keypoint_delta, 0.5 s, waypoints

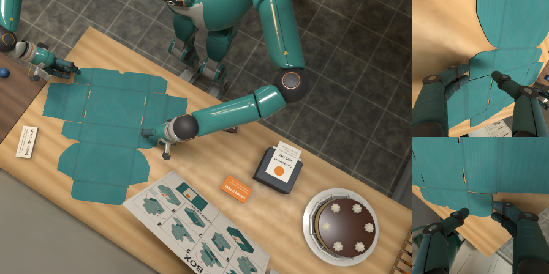R -481 1063 465, 51 86 -6, -85 51 11, 40, tips 0 -29 146, 12 28 147, -12 28 147. L -179 1067 230, -51 86 6, -85 -51 11, 40, tips 0 29 146, 12 -28 147, -12 -28 146. Base. Camera 1105, -1 98 21, 100 1 0

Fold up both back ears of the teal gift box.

R501521502504497497497501499t500500499i500501500m500501500 L501517501496497499503502498t500500500i500500500m500500500 B500500500
